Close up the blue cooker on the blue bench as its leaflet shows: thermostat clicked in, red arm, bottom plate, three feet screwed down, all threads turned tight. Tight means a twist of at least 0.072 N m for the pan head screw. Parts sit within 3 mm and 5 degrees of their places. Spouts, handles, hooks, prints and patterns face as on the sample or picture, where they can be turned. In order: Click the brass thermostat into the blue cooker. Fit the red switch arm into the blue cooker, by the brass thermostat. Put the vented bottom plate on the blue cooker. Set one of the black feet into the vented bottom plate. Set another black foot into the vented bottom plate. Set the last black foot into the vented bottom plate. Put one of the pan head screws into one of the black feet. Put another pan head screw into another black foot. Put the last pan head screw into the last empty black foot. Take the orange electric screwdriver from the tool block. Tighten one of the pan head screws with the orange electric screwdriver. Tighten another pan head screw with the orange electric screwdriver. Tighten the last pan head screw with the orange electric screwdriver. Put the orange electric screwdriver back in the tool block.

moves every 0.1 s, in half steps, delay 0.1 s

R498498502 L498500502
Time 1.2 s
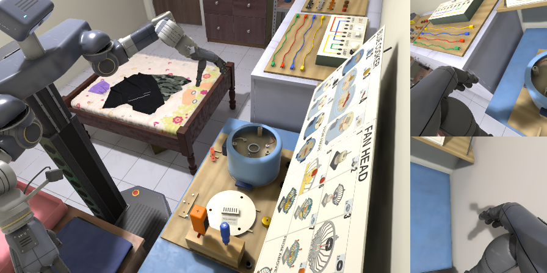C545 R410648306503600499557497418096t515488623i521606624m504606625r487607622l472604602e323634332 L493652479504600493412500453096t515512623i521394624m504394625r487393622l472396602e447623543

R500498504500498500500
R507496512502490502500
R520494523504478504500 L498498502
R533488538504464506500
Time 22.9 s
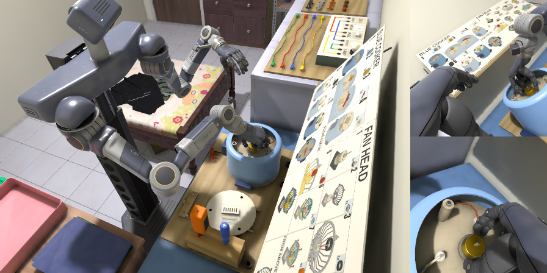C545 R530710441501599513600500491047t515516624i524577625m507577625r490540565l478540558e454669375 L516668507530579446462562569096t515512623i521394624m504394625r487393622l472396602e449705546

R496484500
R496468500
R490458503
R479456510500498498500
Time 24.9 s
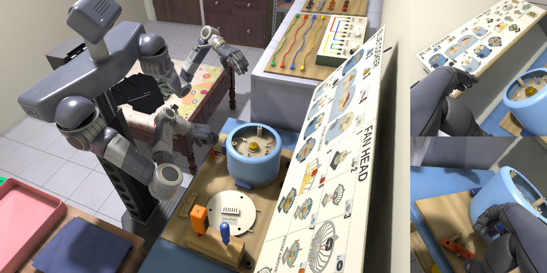C545 R482724460517599502598483508047t515516624i524577625m507577625r490540566l479540559e452677378 L516668507530579446462562569096t515512623i521394624m504394625r487393622l472396602e449705546

hold
hold
R502506500500500498500t500505500i500495500m500495500
R504516500
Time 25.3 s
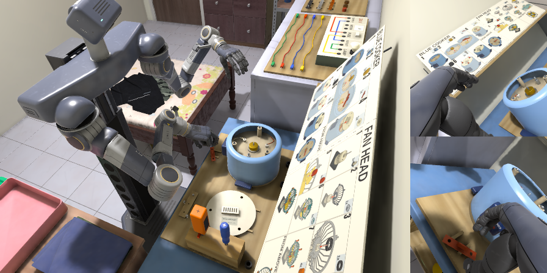C545 R482724460517598502598483508045t515517625i524576625m507576625r490540566l479540559e452678378 L516668507530579446462562569096t515512623i521394624m504394625r487393622l472396602e449705546

R504520500t500505500i500495500m500495500
R506522499t500504500i500495500m500495500
R506524499t500504500i500495500m500495500
R506524499t500504500i500495500m500495500
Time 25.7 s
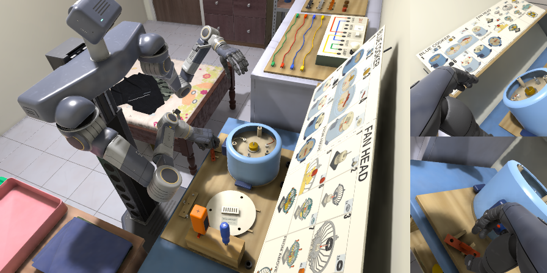C545 R484730460518598502598482508032t515523625i524569625m507569625r490540566l479540559e451680379 L516668507530579446462562569096t515512623i521394624m504394625r487393622l472396602e449705546

R506524499t500505500i500495500m500495500e500502502
R506524499t500505500i500495500m500495500
R506520499t500505500i500495500m500495500
R502518500t500505500i500494500m500495500
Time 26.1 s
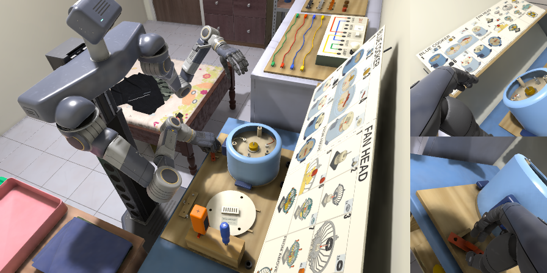C545 R485735460518598502598482508019t516529625i524563626m507563625r490540566l479540559e451681379 L516668507530579446462562569096t515512623i521394624m504394625r487393622l472396602e449705546

R502514500t499505500i500494500m500495500
R500508500t499505500i500494500m500495500
Rt500505500i500494500m500495500
R498500500t500505500i500494500m500495500
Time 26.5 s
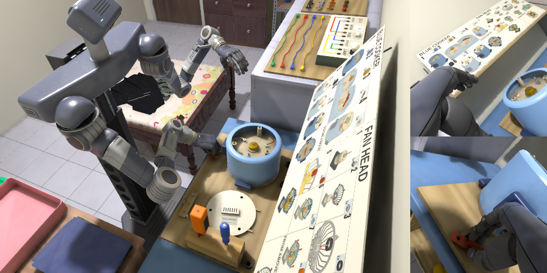C545 R486737461518598502598482508005t515535625i524555626m507556625r490540566l479540559e450682379 L516668507530579446462562569096t515512623i521394624m504394625r487393622l472396602e449705546

Rt500505500i500495500m500495500
Rt500506500m500495500
Rt500503499i499497499m499499499
R498500498t501508497i498495498m499497498r500500499l500500499
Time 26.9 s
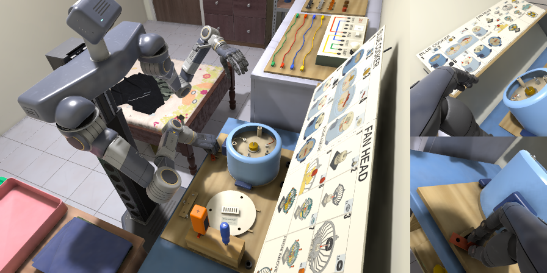C545 R486737461518598502598482508000t515538625i524552626m507553626r490540566l479540559e450682379 L516668507530579446462562569096t515512623i521394624m504394625r487393622l472396602e449705546

Rt501512495i498493497m499495497r500500497l500500497
Rt502514495i498493497m500494497
Ri499493497m500493497r500500497l501501498
Rr500500497l501501498
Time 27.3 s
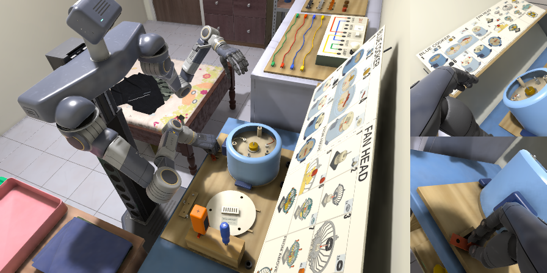C545 R486737461518598502598482508000t515538624i524551625m507553625r490540563l479540556e450682379 L516668507530579446462562569096t515512623i521394624m504394625r487393622l472396602e449705546

R498496500m499493497l501501498
R498482500i498494498r500500497l500500498
R498464498
R500444496t502514495r500501497l500500498e514472497
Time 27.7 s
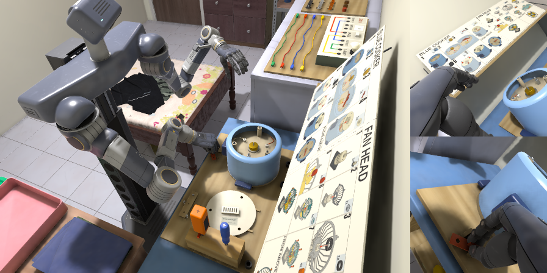C545 R486732460518598502598482508000t515538624i524551626m507553625r490540559l478540554e451681379 L516668507530579446462562569096t515512623i521394624m504394625r487393622l472396602e449705546

R502426496e518464496
R503410494e518462496
R507404489500502500500r500501498l500501498e516462496
R517402484500506500500e516458496
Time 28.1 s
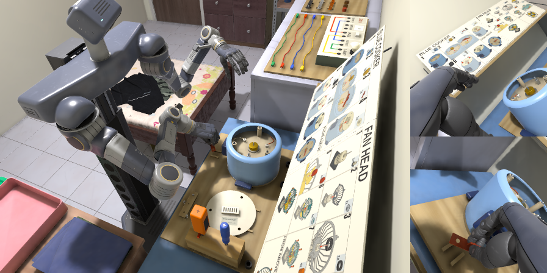C545 R488715459518598502598482507000t515538624i524551626m507553625r490541557l478541552e454672377 L516668507530579446462562569096t515512623i521394624m504394625r487393622l472396602e449705546

R526406477500508500500e514456495
R539416468500514500500r500502499e511458493
R550428461500520500500
R566444459500526500500
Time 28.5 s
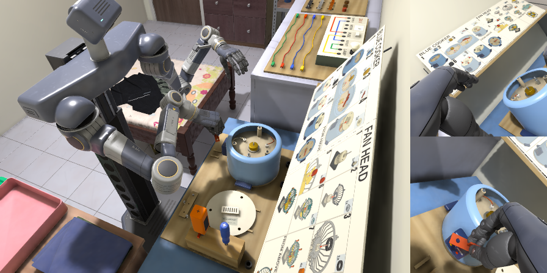C545 R496697453517598500598483497000t515538624i524551626m507553625r490543555l478542551e457664376 L516668507530579446462562569096t515512623i521394624m504394625r487393622l472396602e449705546

R578462458500534500500e511476509
R584484457500538500500e512484515
R584500455498536498500e512488521
R578516454498530498500e508498515
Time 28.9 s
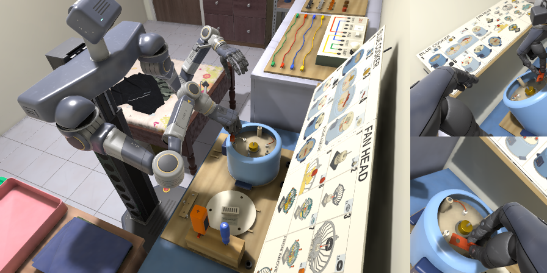C545 R514692443516599495594483472000t515538624i524551626m507553625r490543555l478542551e459660379 L516669507530579446462562569096t515512623i521394624m504394625r487393622l472396602e449705546

R570522455500524498500e503504508
R549524463500516498500e498508500
R529518473500508498500e498506498
R513508487
